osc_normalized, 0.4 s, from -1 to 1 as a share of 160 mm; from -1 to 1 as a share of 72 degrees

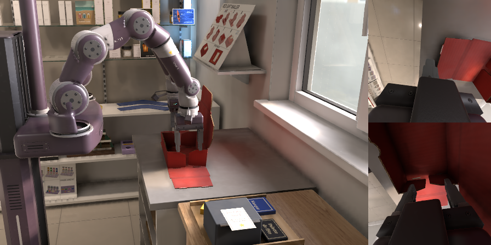R 452 -101 81, 2 -1 -100, 100 -4 2, 69. L 461 263 47, 0 -1 -100, -5 -100 1, 0. Base. Camera 178 -1360 598, 19 93 -31, 98 -20 1

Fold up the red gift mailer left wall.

[0.000, 0.000, 0.000, 0.000, 0.000, 0.000, -0.49, 0.000, 0.005, -0.007, -0.003, 0.002, 0.000, 1.00, 0.000, 0.000, 0.000]
